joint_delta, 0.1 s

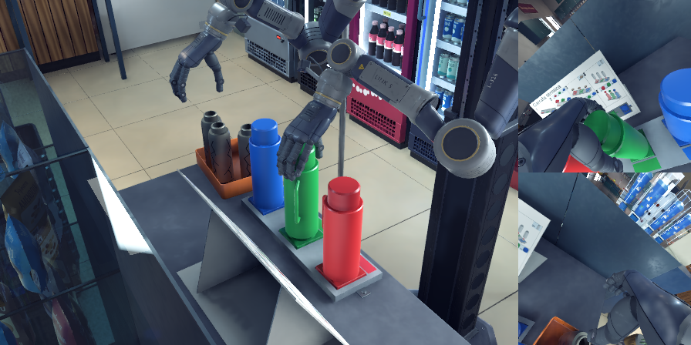R joints 76 40 -56 107 35 -87 7, 464 -394 301, 0 0 -100, 98 -18 0, 79, tips 15 0 124, 21 93 125, 4 93 125, -12 94 121, -27 92 108. L joints -6 43 -74 93 4 -99 81, 402 -95 219, 0 -1 -100, -100 -4 0, 86, tips 15 4 124, 21 -98 125, 4 -97 125, -13 -98 122, -28 -96 106. Torso joints 796. Base. Camera 1020 658 844, -46 -69 -55, -81 59 -6

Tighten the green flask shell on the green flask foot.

R500499500501499500501499t500500500i500499500r500501501l499503499 L404515561422487399639489t500494500i500506500m500506500r500505500l500505502 B500500500
